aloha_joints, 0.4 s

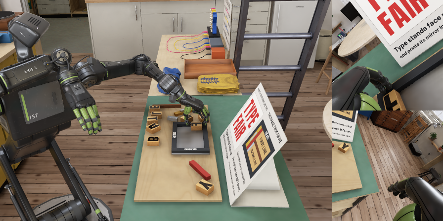R joints 118 14 -83 103 83 -97 88, 425 29 264, 0 0 -100, 100 0 0, 96, tips 15 -12 123, 21 106 124, 4 106 125, -13 107 122, -28 104 102. L joints -33 82 33 112 45 -75 70, 418 544 52, 7 6 -100, -68 -73 -9, 56, tips 15 -11 124, 24 -82 126, 7 -82 125, -10 -42 57, -22 -41 51. Torso joints 286. Base. Camera 1351 -407 828, -68 56 -47, 65 76 -3
[-0.571, 1.439, 0.569, 1.957, 0.783, -1.304, 1.217, 0.58, 0.015, -0.011, 0.124, 0.024, -0.082, 0.126, 0.007, -0.082, 0.125, -0.010, -0.042, 0.057, -0.022, -0.041, 0.051, 2.068, 0.250, -1.446, 1.795, 1.449, -1.687, 1.530, 1.00, 0.015, -0.012, 0.123, 0.021, 0.106, 0.124, 0.004, 0.106, 0.125, -0.013, 0.107, 0.122, -0.028, 0.104, 0.102, 0.286, 0.000, 0.000, 0.000]

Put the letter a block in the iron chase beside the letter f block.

[-0.536, 1.448, 0.608, 1.963, 0.825, -1.362, 1.180, 0.61, 0.015, -0.010, 0.124, 0.024, -0.084, 0.126, 0.007, -0.084, 0.125, -0.010, -0.040, 0.064, -0.022, -0.040, 0.057, 2.067, 0.250, -1.446, 1.796, 1.449, -1.687, 1.530, 1.00, 0.015, -0.012, 0.123, 0.021, 0.106, 0.124, 0.004, 0.106, 0.125, -0.013, 0.107, 0.122, -0.028, 0.104, 0.102, 0.287, 0.000, 0.000, 0.000]
